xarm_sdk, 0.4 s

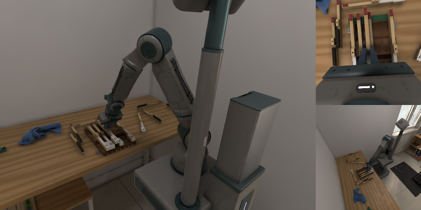R 497 180 95, 52 -1 -85, -1 -100 0, 11. Base. Camera -376 561 649, 70 -58 -41, -62 -78 5
arm.set_servo_cartesian([497.0, 180.0, 94.5, 179.8, -31.7, -0.6])
arm.set_gripper_position(84)
base.move(0.0, 0.0, 0.0)

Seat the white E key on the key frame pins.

arm.set_servo_cartesian([496.1, 180.3, 80.7, 179.8, -31.7, -0.6])
arm.set_gripper_position(1)
